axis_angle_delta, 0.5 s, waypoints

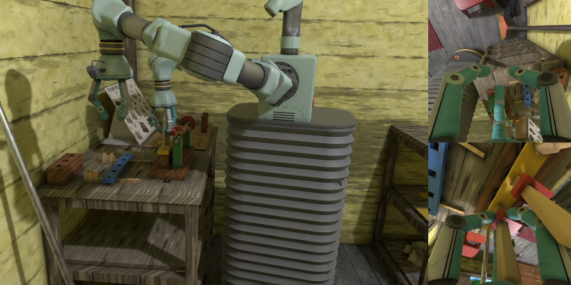R 445 101 922, -6 0 -100, -98 -19 6, 27, tips 0 -18 144, 21 10 146, -22 10 146. L 428 479 1059, 0 0 -100, 87 50 0, 34, tips 0 25 146, 22 -13 146, -22 -13 147. Base. Camera -33 1277 1253, 23 -93 -29, -97 -25 3

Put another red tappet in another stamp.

right position: 0.0 -0.2 6.6; rotation: -0.03 -0.14 0.99 3.1; gripper: 4.2; thumb: 0.0 -1.1 0.1; index: 0.6 0.4 0.0; middle: -0.4 0.4 0.0
left position: 0.0 0.0 0.0; gripper: 3.4; thumb: 0.0 -0.1 0.0; index: 0.0 0.0 0.0; middle: 0.0 0.0 0.0
base: 0.0 0.0 0.0
